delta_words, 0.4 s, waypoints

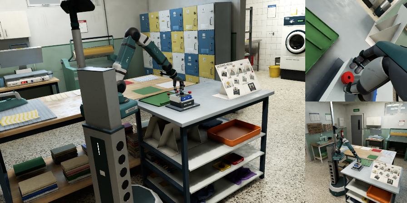R 162 508 1899, -1 100 0, 82 1 57, 33, tips 12 17 126, 24 66 126, 6 64 125. Base. Camera 624, -2 29 96, 100 8 0

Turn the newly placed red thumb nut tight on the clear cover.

R left 33 up 2 away 19 ccw 4 close 7t501509498i500499500m500501500 B500500501
